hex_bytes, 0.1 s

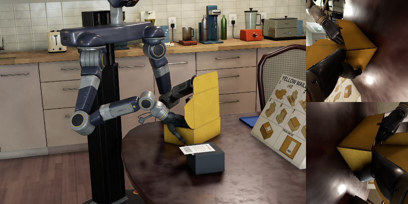R 112 595 1696, 43 74 -51, 65 13 75, 5, tips 13 38 123, 21 58 125, 4 58 124, -12 57 121, -28 57 109. L 239 586 1875, 53 75 -40, 64 -5 77, 8, tips 15 -34 125, 21 -57 126, 4 -58 125, -13 -58 122, -28 -61 109. Base. Camera 1368, -1 24 97, 100 4 0

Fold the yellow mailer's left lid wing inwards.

7DC7FB7DE800800800F2F7F87CB80E80282980E80081C80E7FE8158078008008008137F98257E080081EFFF7FE8357F680080080080081480180081980180180E800800800800
